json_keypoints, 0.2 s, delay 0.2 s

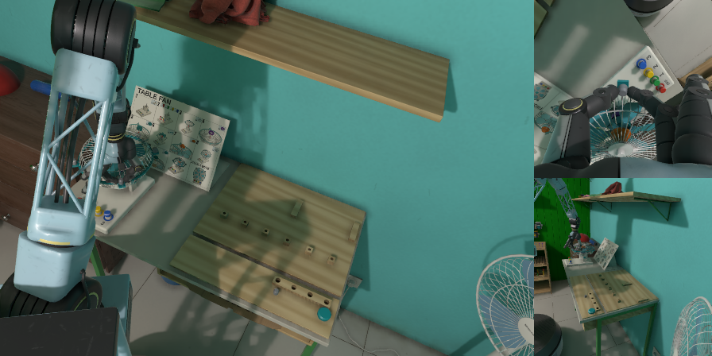R 602 -51 202, 0 3 -100, -20 98 3, 12, tips 0 -19 175, 30 108 170, 0 16 178, -30 108 170. Camera -314 -244 1151, 67 -22 -71, -18 -97 14
{"arm": {"points": [602.4, -54.4, 321.6, 605.1, -66.9, 201.2, 598.6, -35.1, 202.1], "thumb": [0.0, -19.4, 174.9], "index": [30.3, 108.3, 170.1], "middle": [0.0, 16.4, 177.5], "ring": [-30.3, 108.0, 170.4]}}

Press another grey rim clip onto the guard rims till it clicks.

{"arm": {"points": [602.0, -56.0, 306.8, 603.4, -62.4, 186.6, 599.3, -42.8, 187.2], "thumb": [0.0, 16.9, 153.9], "index": [30.3, 107.8, 170.1], "middle": [0.0, -36.7, 139.8], "ring": [-30.3, 109.5, 169.2]}}
